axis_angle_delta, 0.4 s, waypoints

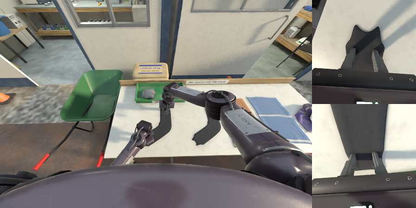R 597 -81 839, 17 0 -98, 2 100 0, 37. L 349 59 834, 0 0 -100, 86 52 0, 38. Base. Head 0 54. Camera 127 0 1570, 58 0 -81, 0 -100 0

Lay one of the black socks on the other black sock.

right position: 0.0 0.0 -0.2; gripper: 3.3
left position: 0.0 0.0 -0.3; rotation: -0.13 0.94 -0.32 0.1; gripper: 3.4
base: 0.0 0.0 0.0
